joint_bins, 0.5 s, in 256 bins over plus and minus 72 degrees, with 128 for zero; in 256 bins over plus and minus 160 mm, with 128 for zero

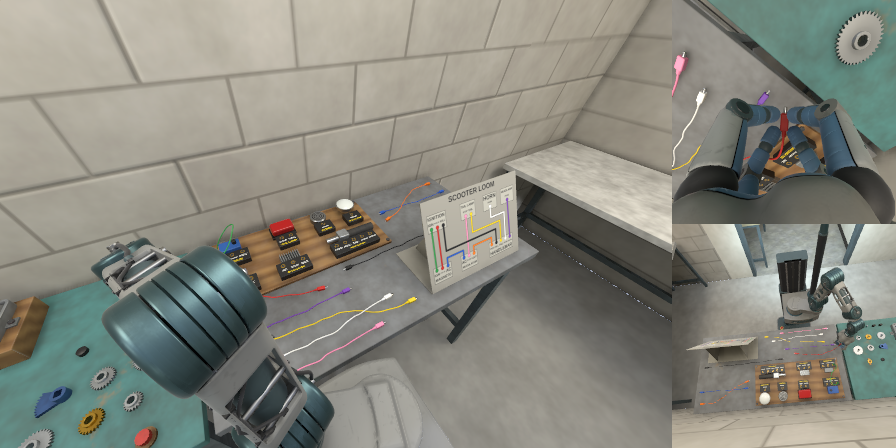R joints -71 43 6 118 7 53 29, 425 290 957, 9 -4 -100, 99 -11 9, 21, tips 0 -20 156, 19 0 156, 0 20 156, -20 0 157. Torso joints 576. Base. Head -28 42. Camera 14 126 1554, 65 -34 -67, -46 -89 0

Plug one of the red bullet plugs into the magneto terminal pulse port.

135 126 114 142 155 107 76 31 128 128 128 128 128 128 128 128 128 128 128 128 128 128 128 128 128 128
